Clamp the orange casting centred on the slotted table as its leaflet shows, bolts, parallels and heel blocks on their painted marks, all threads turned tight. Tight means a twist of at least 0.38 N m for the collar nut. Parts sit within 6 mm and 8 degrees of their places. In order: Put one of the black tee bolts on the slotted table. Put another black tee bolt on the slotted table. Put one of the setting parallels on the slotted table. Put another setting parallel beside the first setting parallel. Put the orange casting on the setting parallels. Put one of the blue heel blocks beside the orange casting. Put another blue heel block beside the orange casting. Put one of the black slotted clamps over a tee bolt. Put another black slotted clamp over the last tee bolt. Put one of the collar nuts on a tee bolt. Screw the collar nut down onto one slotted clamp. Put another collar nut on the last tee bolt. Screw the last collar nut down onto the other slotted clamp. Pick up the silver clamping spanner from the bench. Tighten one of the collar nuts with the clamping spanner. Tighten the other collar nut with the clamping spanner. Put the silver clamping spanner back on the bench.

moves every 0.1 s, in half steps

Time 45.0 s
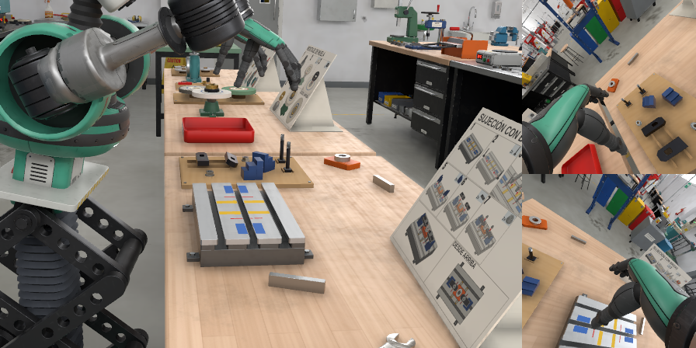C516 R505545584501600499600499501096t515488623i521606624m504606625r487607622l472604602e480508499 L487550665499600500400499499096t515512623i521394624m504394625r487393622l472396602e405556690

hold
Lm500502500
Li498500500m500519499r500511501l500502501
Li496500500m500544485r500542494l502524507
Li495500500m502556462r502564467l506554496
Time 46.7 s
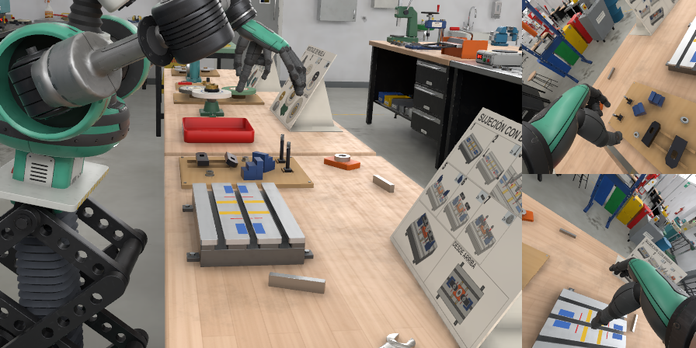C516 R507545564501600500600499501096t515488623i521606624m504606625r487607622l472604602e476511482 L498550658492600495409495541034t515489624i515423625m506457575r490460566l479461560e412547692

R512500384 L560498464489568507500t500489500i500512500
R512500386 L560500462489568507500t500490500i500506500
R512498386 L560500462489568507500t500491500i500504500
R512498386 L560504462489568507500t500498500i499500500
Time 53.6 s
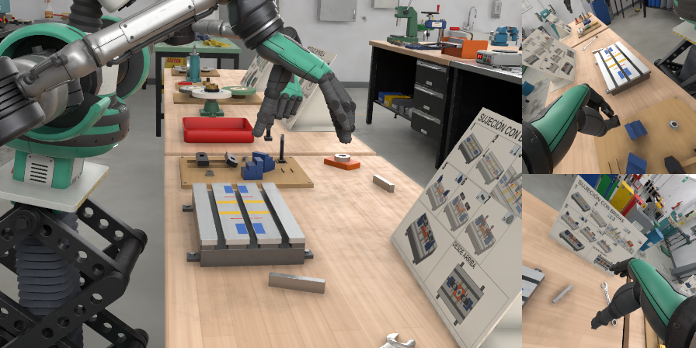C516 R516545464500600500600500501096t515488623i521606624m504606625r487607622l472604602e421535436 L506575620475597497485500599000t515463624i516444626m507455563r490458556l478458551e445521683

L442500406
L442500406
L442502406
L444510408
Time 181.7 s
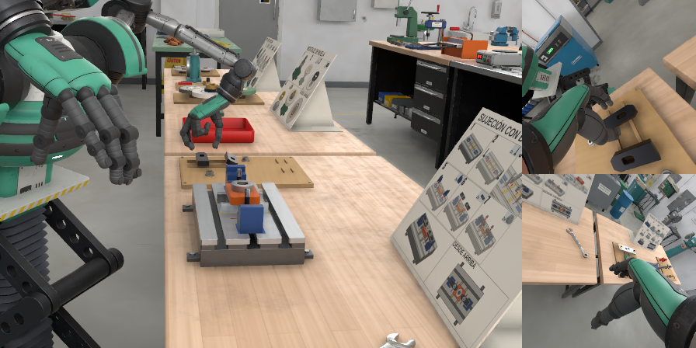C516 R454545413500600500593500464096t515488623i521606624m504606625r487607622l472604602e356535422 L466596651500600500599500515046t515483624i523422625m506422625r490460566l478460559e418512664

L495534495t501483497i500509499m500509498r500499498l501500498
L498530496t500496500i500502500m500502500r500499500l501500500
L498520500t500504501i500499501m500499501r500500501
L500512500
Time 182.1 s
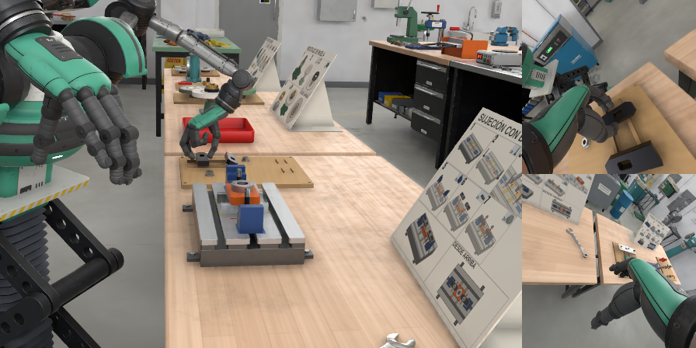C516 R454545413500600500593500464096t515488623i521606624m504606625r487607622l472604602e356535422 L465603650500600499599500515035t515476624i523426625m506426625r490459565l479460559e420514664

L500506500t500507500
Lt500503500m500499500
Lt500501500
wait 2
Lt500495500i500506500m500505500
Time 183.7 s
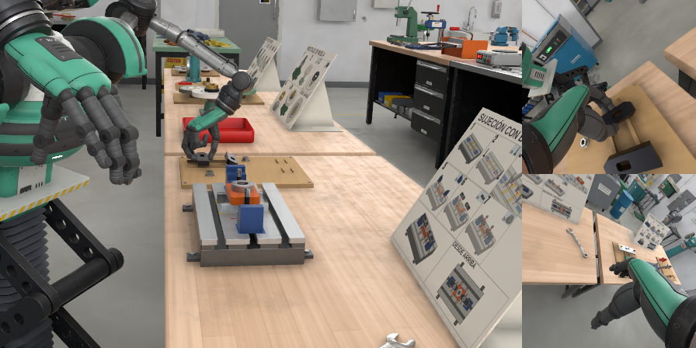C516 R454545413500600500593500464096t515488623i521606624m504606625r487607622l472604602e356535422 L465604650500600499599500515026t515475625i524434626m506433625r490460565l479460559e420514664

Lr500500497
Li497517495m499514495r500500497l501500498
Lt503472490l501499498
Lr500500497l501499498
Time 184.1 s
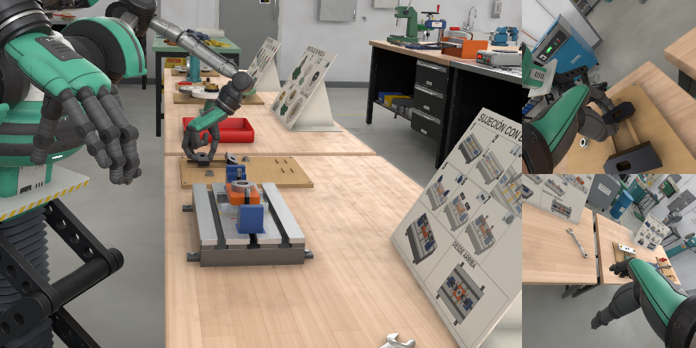C516 R454545413500600500593500464096t515488623i521606624m504606625r487607622l472604602e356535422 L465604650500600499599500515024t515474624i523435626m506434625r490460561l479460555e420514664

Lr500500497l500500498
hold
Lr500499497l500500498
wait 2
Lr499499499l500499499
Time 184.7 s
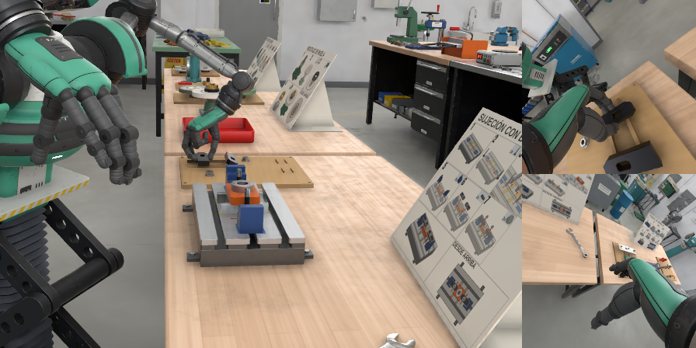C516 R454545413500600500593500464096t515488623i521606624m504606625r487607622l472604602e356535422 L465604650500600499599500515024t515474624i523435626m506434625r490459557l479460552e420514664

hold
hold
L502490500r500498499l500499499
L502476500
L500452500
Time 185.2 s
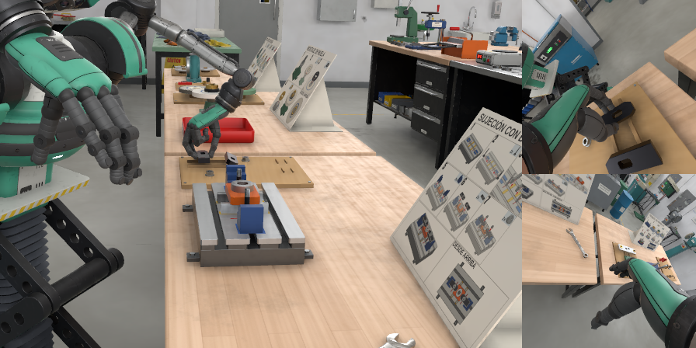C516 R454545413500600500593500464096t515488623i521606624m504606625r487607622l472604602e356535422 L465601650500600499599500515024t515474624i523435626m506434625r490457556l478458551e419514664

L498432500
L498416498
L499414494
L505418479
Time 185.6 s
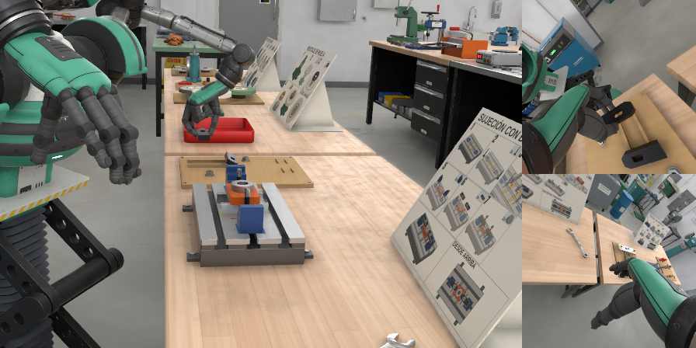C516 R454545413500600500593500464096t515488623i521606624m504606625r487607622l472604602e356535422 L465585650501600499599500515024t515474624i523435626m506434625r490457556l478458551e414510663

L509428463
L518448433
L523470407498500502500
L527488392
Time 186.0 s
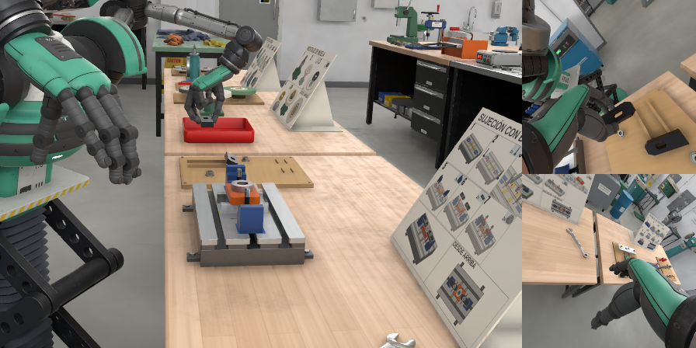C516 R454545413500600500593500464096t515488623i521606624m504606625r487607622l472604602e356535422 L469576635500600499599500514024t515474624i523435626m506434625r490457556l478458551e417510663

L526494388
L528498388498498500500
L526498386
L526500386
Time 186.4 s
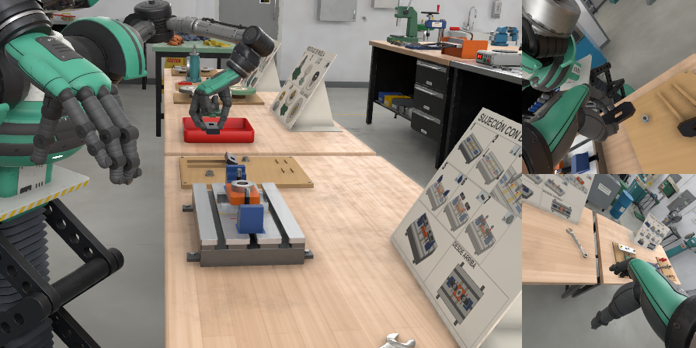C516 R454545413500600500593500464096t515488623i521606624m504606625r487607622l472604602e356535422 L474575613499600499599501515024t515474624i523435626m506434625r490457556l478458551e432519664

L526498386
L528498388498498500500
L528498388e616634443
L528500388e608614424
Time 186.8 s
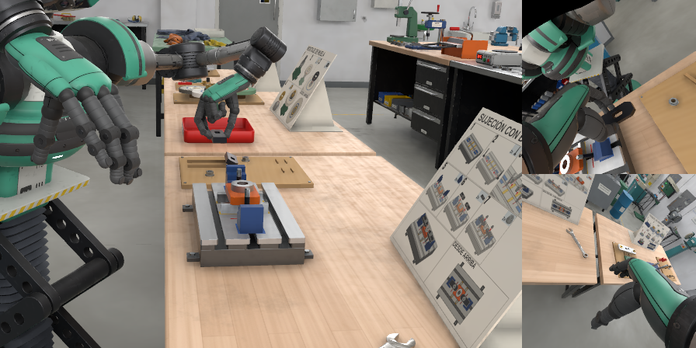C516 R454545413500600500593500464096t515488623i521606624m504606625r487607622l472604602e356535422 L479575591499600499599501515024t515474624i523435626m506434625r490457556l478458551e455543658

L526498386e596578416
L526498386498498500500e586548411
L526496386e576520414
L526496388e566494417
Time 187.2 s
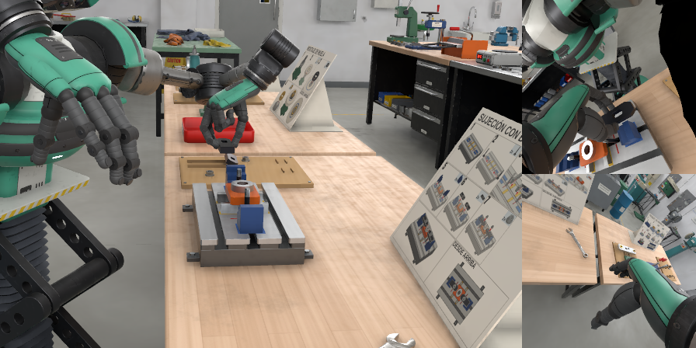C516 R454545413500600500593500464096t515488623i521606624m504606625r487607622l472604602e356535422 L484575568499600499599501516024t515474624i523435626m506434625r490457556l478458551e473555640

L527498390e559476420
L527498390e552466419
L527498390e547476411
L529496390496498499500e541484406
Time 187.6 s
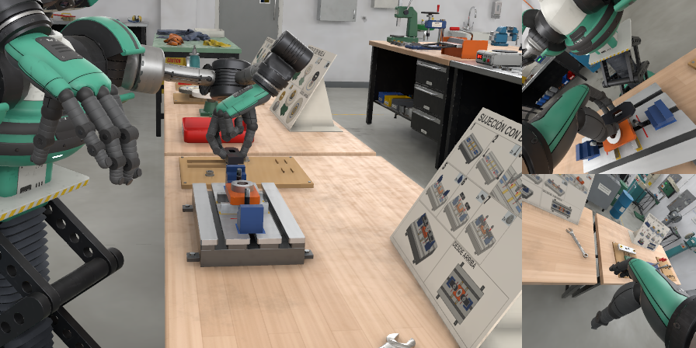C516 R454545413500600500593500464096t515488623i521606624m504606625r487607622l472604602e356535422 L489574545499600500599501516024t515474624i523435626m506434625r490457556l478458551e484550622

L529498390e533478405
L528498398e525474410
L523498408e516480415
L517504427e510492430
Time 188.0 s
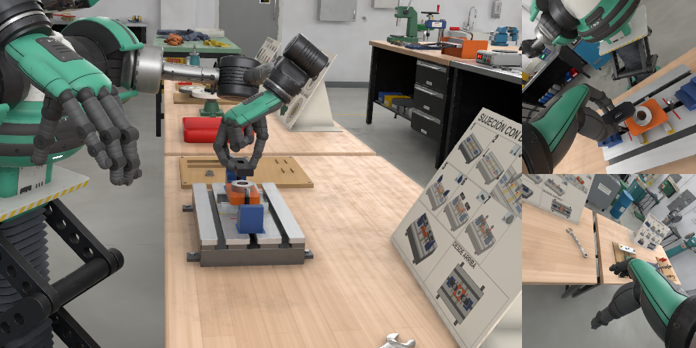C516 R454545413500600500593500464096t515488623i521606624m504606625r487607622l472604602e356535422 L493574527499600499599501516024t515474624i523435626m506434625r490457556l478458551e489546603

L515510446t502472490
L510516470
L505514489
L502510500
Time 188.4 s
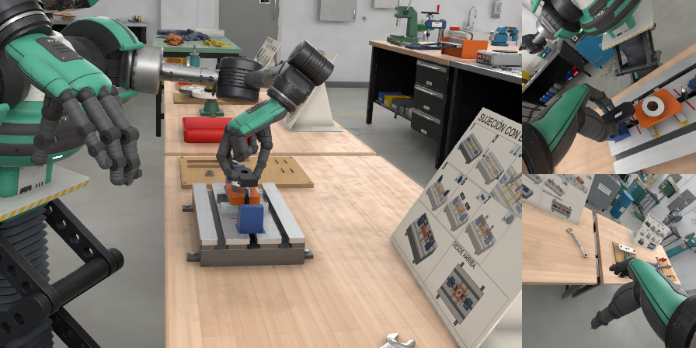C516 R454545413500600500593500464096t515488623i521606624m504606625r487607622l472604602e356535422 L495577520499600498599501516024t515474624i523435626m506434625r490457556l478458551e490546596

L500504500
hold
hold
hold
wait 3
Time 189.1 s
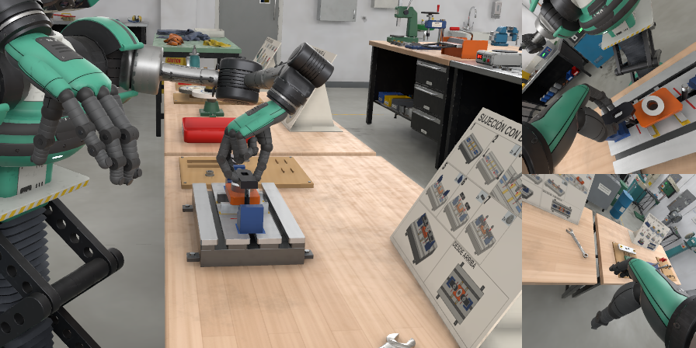C516 R454545413500600500593500464096t515488623i521606624m504606625r487607622l472604602e356535422 L495578520500600498599501516024t515474624i523435626m506434625r490457556l478458551e490547596

L498498502
hold
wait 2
L500498502
L502500502502500502500
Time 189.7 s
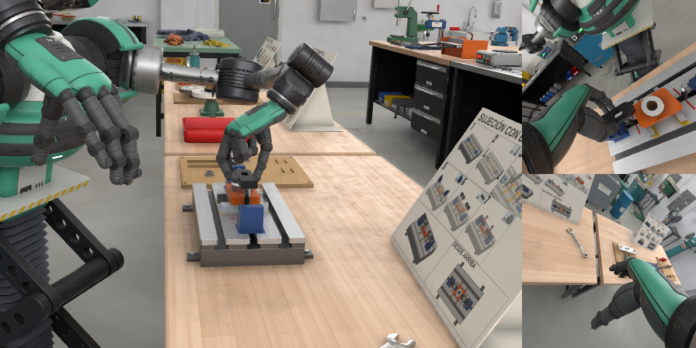C516 R454545413500600500593500464096t515488623i521606624m504606625r487607622l472604602e356535422 L495578520500600498599501516024t515474624i523435626m506434625r490457556l478458551e490547596

L502504502
L502506502
L502506504502500500500
L504504503
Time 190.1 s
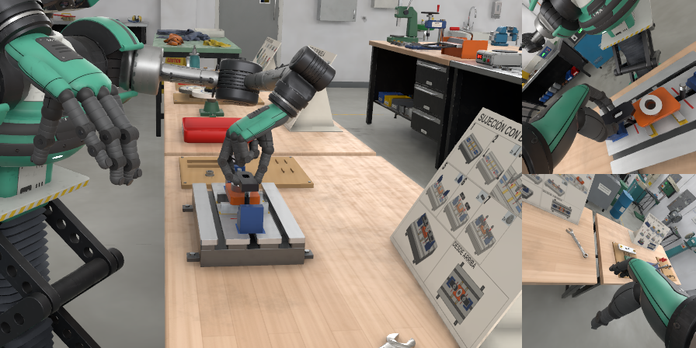C516 R454545413500600500593500464096t515488623i521606624m504606625r487607622l472604602e356535422 L496579520499600499599501516024t515474624i523435626m506434625r490457556l478458551e490547596

L502502502502500500500
L502502500
L500500500
hold
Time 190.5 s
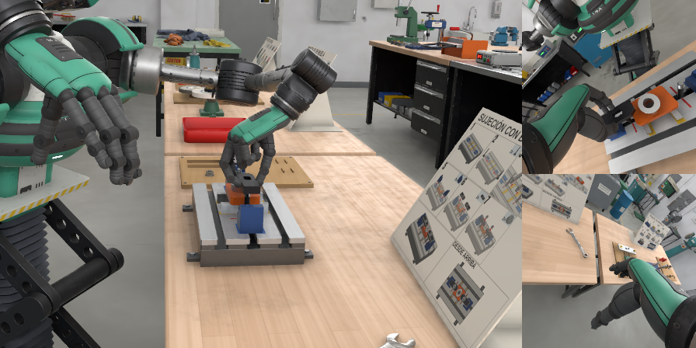C516 R454545413500600500593500464096t515488623i521606624m504606625r487607622l472604602e356535422 L496580520499600500599501516024t515474624i523435626m506434625r490457556l478458551e490547595

hold
L498498500
L498502500500500498500
L498504500
L500504502
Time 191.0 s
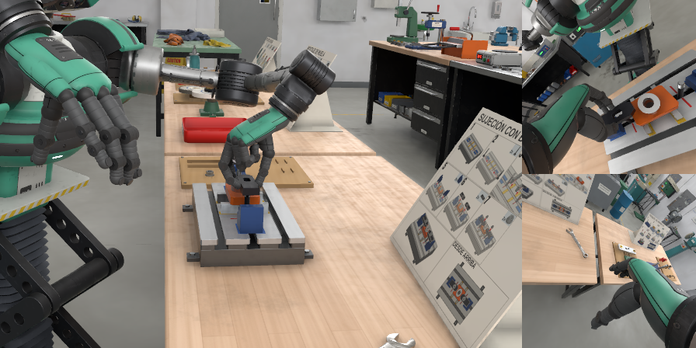C516 R454545413500600500593500464096t515488623i521606624m504606625r487607622l472604602e356535422 L496581520500600500599500516024t515474624i523435626m506434625r490457556l478458551e490548596

L500504502
L500506500
L500508500
L500508500
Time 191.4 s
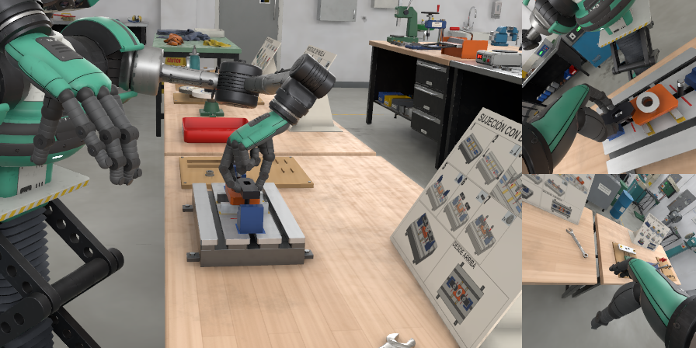C516 R454545413500600500593500464096t515488623i521606624m504606625r487607622l472604602e356535422 L496582520500600500599500516024t515474624i523435626m506434625r490457556l478458551e490548596

L498510500
L498510500
L500510500
L500508500
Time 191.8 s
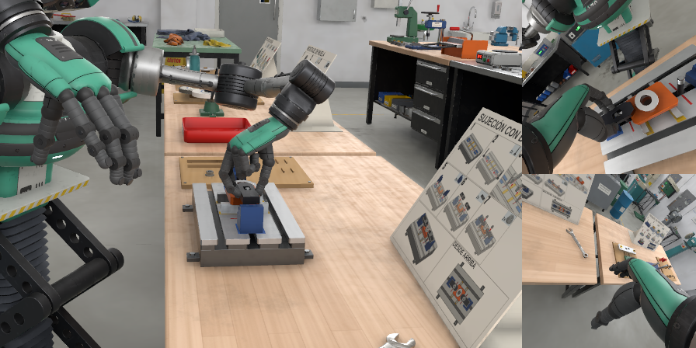C516 R454545413500600500593500464096t515488623i521606624m504606625r487607622l472604602e356535422 L496585520500600500599500516024t515474624i523435626m506434625r490457556l478458551e489550596

L498506500
L498504500
L500504502
hold
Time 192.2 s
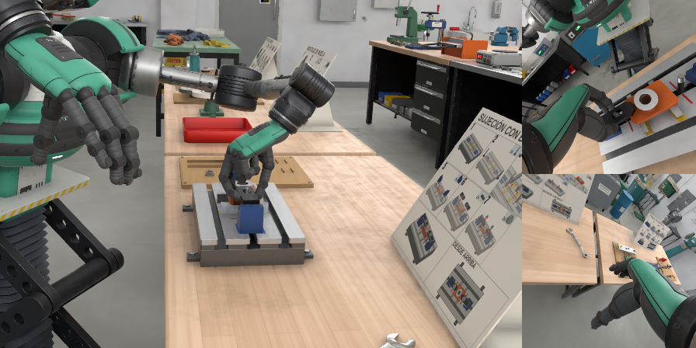C516 R454545413500600500593500464096t515488623i521606624m504606625r487607622l472604602e356535422 L496586521500600500599500516024t515474624i523435626m506434625r490457556l478458551e489550596

L500502500
L498502500
hold
hold
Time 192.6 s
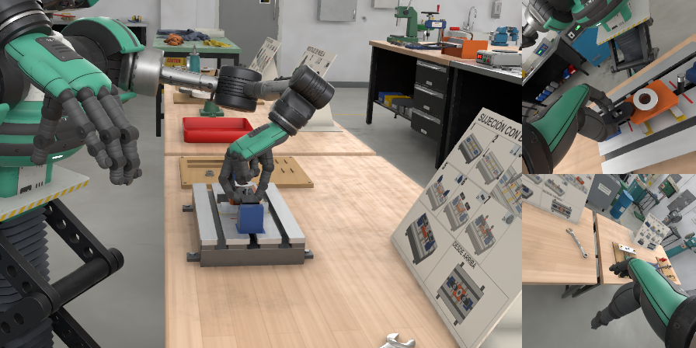C516 R454545413500600500593500464096t515488623i521606624m504606625r487607622l472604602e356535422 L496587520500600500599500516024t514474624i523435626m506434625r490457556l478458551e489551596

L500498500
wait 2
Lt501485496i499508497m500507497
Lt499500500i500501500m500501500
Lt500501500i500499500m500499500
Lt500501500i500498500m500498500
L500500500t500501500i500498500m500498500
Lt500502500i500497500m500497500
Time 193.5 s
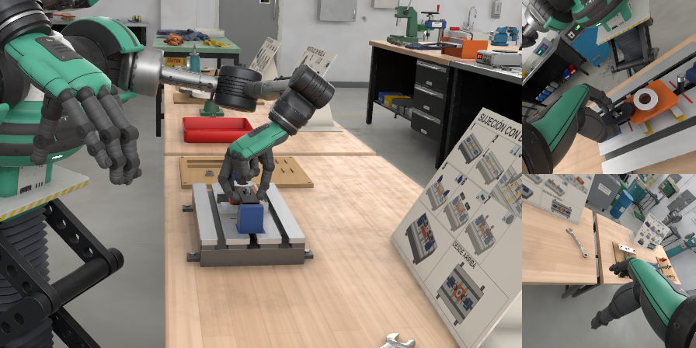C516 R454545413500600500593500464096t515488623i521606624m504606625r487607622l472604602e356535422 L496587520500600500599500516029t514476625i523432626m506432626r490457556l478458551e489551596

Lt500507500i500492500m500492500r500501504l500502503
Lm500493500
Lt501504500r500502507l501502506
Lr500500504l500500504
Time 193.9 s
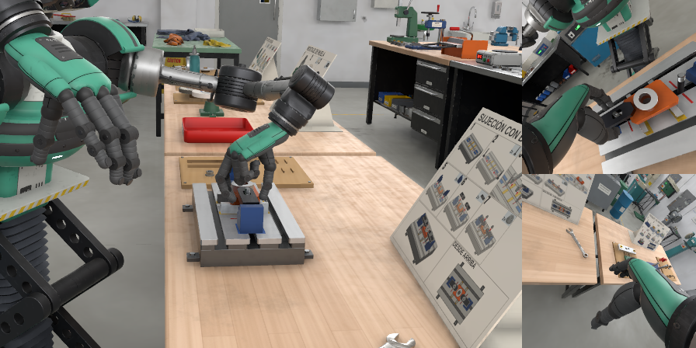C516 R454545413500600500593500464096t515488623i521606624m504606625r487607622l472604602e356535422 L496587520500600500599500516042t514482625i523425626m506425626r490458559l478460553e489551596

Lr500499503l501500502
Lr500500502l500500502
Lt500499500r500500502
hold
Lr500501501l500500502
Lr500501501
hold
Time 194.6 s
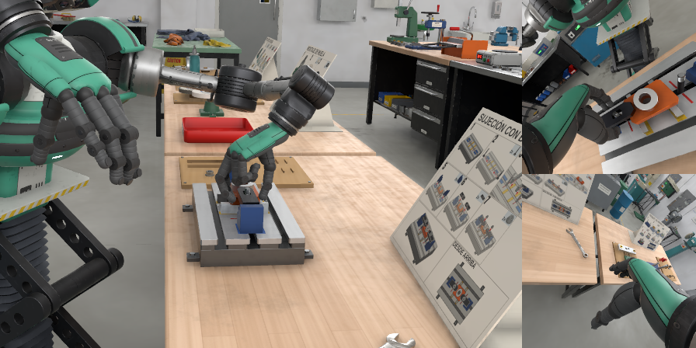C516 R454545413500600500593500464096t515488623i521606624m504606625r487607622l472604602e356535422 L496587520500600500599500516042t515482625i523425626m506424626r490459565l478460559e489551596

L500498502t500499499i500502499m500501499r500501501l501501501
L500488502t500494499i500505499m500503499l501501500
L499474504500498500500t500498500i500502500m500502500
L498456516500490500500t500496500i500502500m500502500e501478524
L496444537500476500500t500501500i500499500
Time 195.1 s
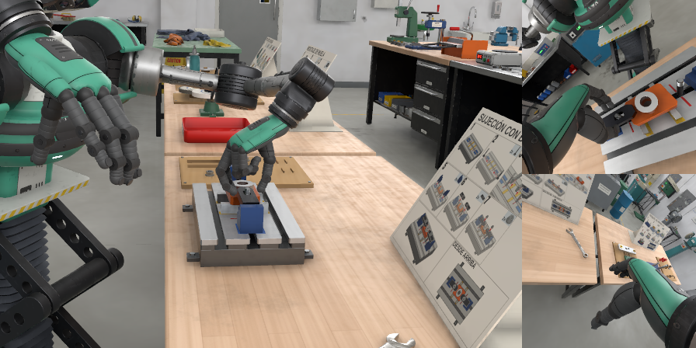C516 R454545413500600500593500464096t515488623i521606624m504606625r487607622l472604602e356535422 L496583522500600500598500519036t515478624i523428626m506427625r490460566l479461559e489549598

L496452569500456500500t500501500
L495472593500442502500
L495490607500432502500
L493496610500430502500
